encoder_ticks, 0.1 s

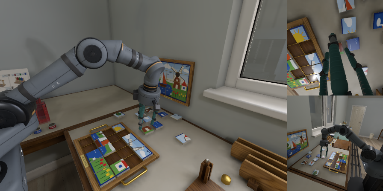R joints -45 63 51 63 -144 -81 69, 627 26 47, 2 21 -98, 93 35 10, 70. Torso joints 630. Base. Camera 218 -410 431, 63 68 -37, 73 -68 -1
1538,2766,2629,2769,413,1124,2829,70,630,0,0,2048

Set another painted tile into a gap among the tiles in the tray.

1533,2773,2629,2773,413,1132,2822,70,630,0,0,2048
